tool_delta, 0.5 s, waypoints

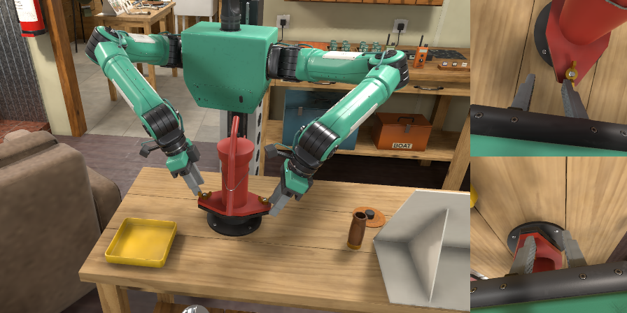R -92 600 859, 42 91 -2, 6 -1 100, 40. L 107 599 774, -43 90 3, 7 0 100, 39. Base. Camera 677, 1 51 86, 100 -1 0

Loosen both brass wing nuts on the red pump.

R463482517502500506501 L538516517498499506501 B500500500
